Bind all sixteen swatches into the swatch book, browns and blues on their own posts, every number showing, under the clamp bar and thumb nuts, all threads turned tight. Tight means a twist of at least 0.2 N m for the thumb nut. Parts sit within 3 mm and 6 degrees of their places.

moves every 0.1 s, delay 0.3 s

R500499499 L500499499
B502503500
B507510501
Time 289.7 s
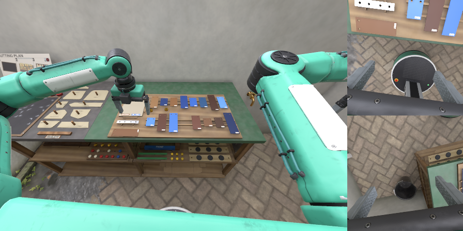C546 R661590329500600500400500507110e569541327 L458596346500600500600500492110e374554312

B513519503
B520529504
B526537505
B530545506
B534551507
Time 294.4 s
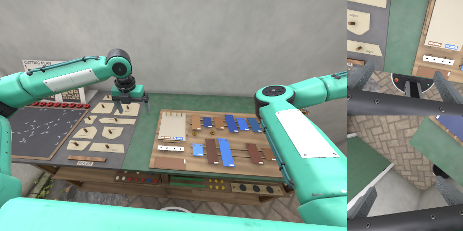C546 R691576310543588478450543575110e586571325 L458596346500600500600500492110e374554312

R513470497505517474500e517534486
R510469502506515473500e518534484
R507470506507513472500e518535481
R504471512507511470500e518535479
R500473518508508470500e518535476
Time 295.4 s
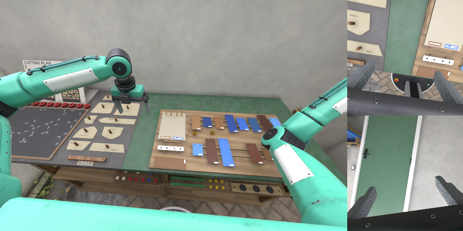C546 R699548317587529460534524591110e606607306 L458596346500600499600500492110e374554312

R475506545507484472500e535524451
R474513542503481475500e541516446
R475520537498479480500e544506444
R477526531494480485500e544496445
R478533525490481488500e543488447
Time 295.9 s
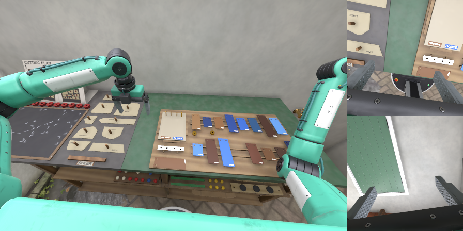C546 R689548339597486479520493598110e622620282 L459596346500600499600500492110e374554312

R479542521486482490500e541481450
R478549521481481491500e538475453
R475555527473479490500e535468460
R469551541465476485500e528466474
R461536555461475478500e518471492
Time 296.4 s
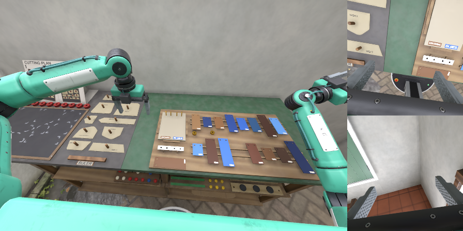C546 R677566355591462518485508598110e644613255 L458596346500600499600500492110e374554312

R454517562464477472500e509480509
R448502562469479468500
R444495559473479465500
R443492553477480463500
R442495546479480461500
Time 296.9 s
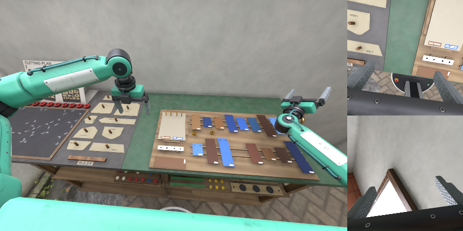C546 R658586380558463573466570563110e652601252 L458596346500600499600500492110e374554312

R442498540481480459500
R444502533484480458500
R448506526486480457500e496487523
R452509520487479457500e496485522
R457511513489479457500e495484523
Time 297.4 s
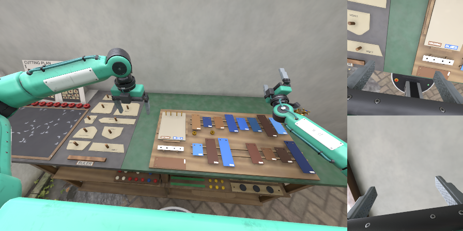C546 R628586405504476597512597523110e652593263 L458596346500600500600500492110e374554312

R464513508490479457500e496482521
R470515502491478458500e496481521
R479517497491478460500e496481519
R486518493491477461500e495481519
R494517489492477463500e495480518
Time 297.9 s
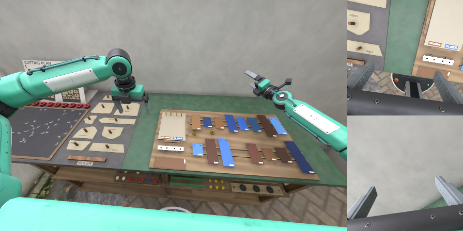C546 R606595414462511592571567521110e650584273 L458596346500600500600500492110e374554312

R501515485491477465500e495480517
R507513482491477466500e495480516
R513510480490477468500e495477515
R518506478489478471500
R523502476488479473500
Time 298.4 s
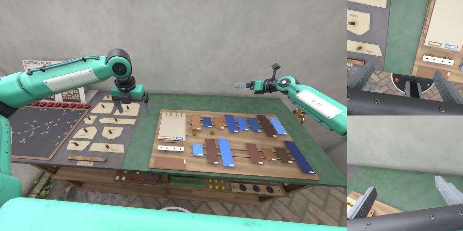C546 R602604409451555568586516549110e649574280 L458597346500600500600500492110e374554312

R527499474487480475500
R530496474486483479500e494479512
R533494474485487481500e494480511
R537493475483494483500
R541495479480506486500
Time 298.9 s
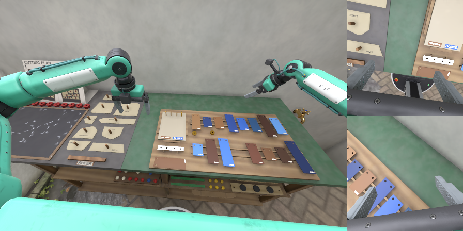C546 R614607397466587536561491579110e648563284 L458596346500600500600500492110e374554312

R541500486481519489500
R533506494486527493500
R523510499491529496500
R517511501494528497500
R513512502497525497500
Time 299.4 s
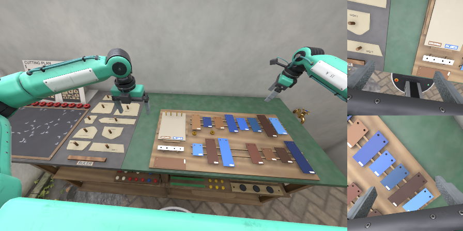C546 R635606388490599507566501575110e644556290 L458596346500600500600500492110e374554312

R511512503498523497500
R509511502498521498500
R508510502499519499500
R508510501499517499500
R507508501499515498500
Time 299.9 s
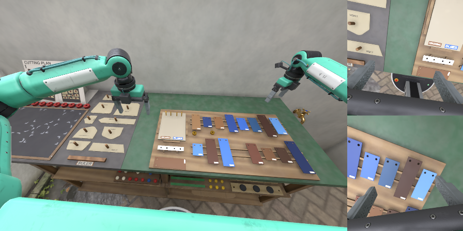C546 R643612389496600502593503537110e640558294 L458596346500600500600500492110e373554312

R505507501500514498500
R504506500500513499500
R504506500500511499500
R504505500500509499500
R503504499500507499500
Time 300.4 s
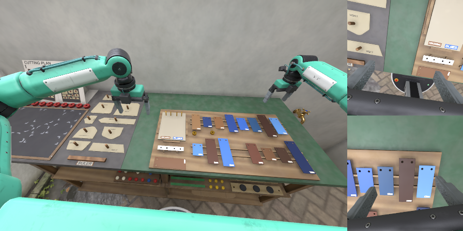C546 R647617390499600501600501509110e638560296 L458596346500600500600500492110e374554312

R501502499500506499500
R500500499500504500500
R500499499500502500500
hold
hold
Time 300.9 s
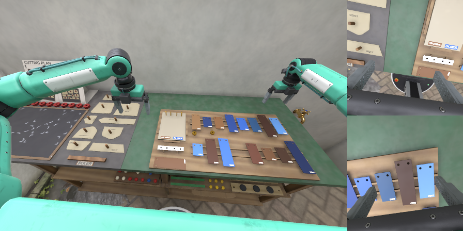C546 R649620391500600500600500494110e637561297 L458596346500600500600500492110e373554312

hold
hold
R498498498
R498497497
hold
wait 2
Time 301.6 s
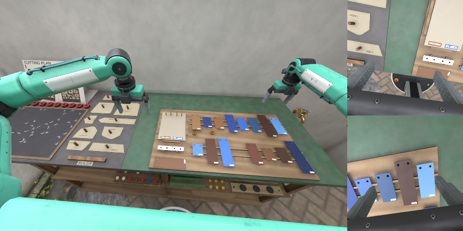C546 R649620390500600500600500493110e638561297 L458596346500600499600500492110e373554312

R499508499500500500460 L491499500
R499517499500500500460 L482499500
R499526499500500500464 L475500500
R499531499 L473500501
R499534498 L473499501
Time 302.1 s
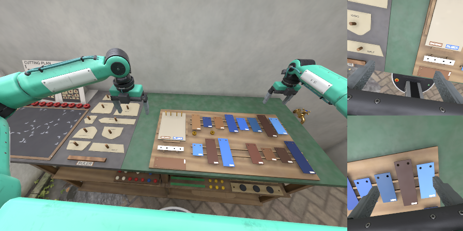C546 R649623390500600500600500493079e637562297 L455596346500600500600500492110e371554310

R500533498 L474499501
R500526499 L475499501
R500517499 L478499501
R499508499 L486499500
hold
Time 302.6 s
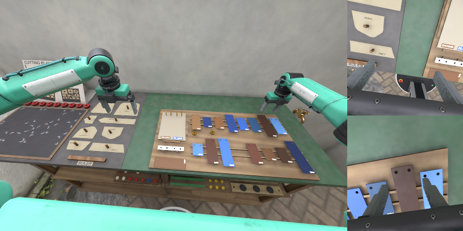C546 R649640390500600500600500493064e635570298 L442596347500600499600500492110e363555301

hold
hold
hold
hold
L499499498
